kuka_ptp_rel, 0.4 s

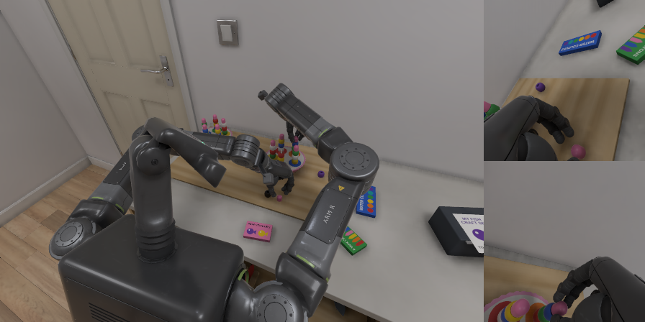R joints 128 20 -94 68 68 -92 78, 716 -149 884, 0 0 -100, 84 -55 0, 13, tips 15 32 125, 24 59 126, 7 60 125, -10 41 65, -21 39 59. L joints 119 8 -87 99 73 -67 48, 503 -140 810, 0 0 -100, -67 74 0, 25, tips 15 -27 125, 24 -66 126, 6 -66 125, -10 -40 66, -21 -39 60. Torso joints 84. Base. Camera -40 -248 1403, 71 30 -64, 34 -94 -7

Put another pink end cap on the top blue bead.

R: PTP_REL {A1 1.35, A2 -0.76, A3 0.98, A4 -1.99, A5 0.58, A6 -1.23, A7 -1.88}
R: GRIP(20.3)
R: SET_thumb({thumb_x -0.1, thumb_y -2.8, thumb_z 0.1})
R: SET_index({index_x 0.1, index_y 4.2, index_z 0.1})
R: SET_middle({middle_x 0.0, middle_y 3.3, middle_z 0.1})
L: GRIP(24.7)
